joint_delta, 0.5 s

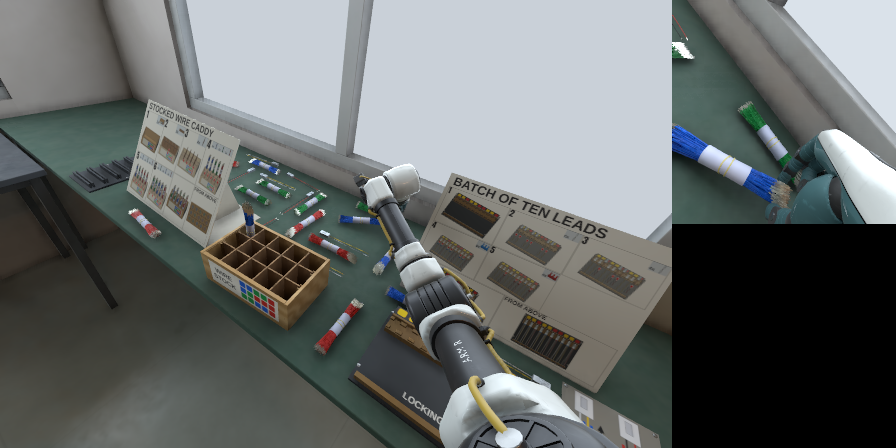R joints 46 44 61 14 -73 33, 545 -661 819, 1 0 -100, 60 -80 0, 11, tips 15 28 124, 15 65 125, 7 44 70, -10 41 62, -22 40 56. Torso joints 231. Base. Head -40 32. Camera 131 -64 1338, 57 -55 -61, -64 -77 9

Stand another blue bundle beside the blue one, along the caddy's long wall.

R609518532490373449489t500504500i500497499m500500500r500500500l500500500 B500500500 E501500
